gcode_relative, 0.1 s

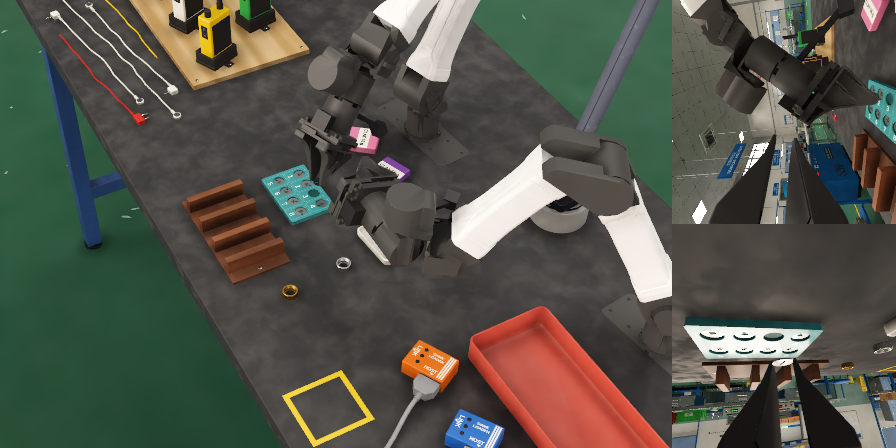R 315 -262 895, 65 15 -75, -28 96 -5, 18. L 317 -129 1025, -11 -99 4, 32 -7 -94, 16. Camera 1095 893 2207, -40 -57 -71, -82 57 1

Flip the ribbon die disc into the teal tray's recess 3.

T1 G91 G1 X1.5 Y-2.1 Z-6.1 A0.5 B1.0 C-3.0 S17.1
T2 G91 G1 X0.0 Y0.0 Z0.0 A-0.1 B0.0 C-0.1 S16.0
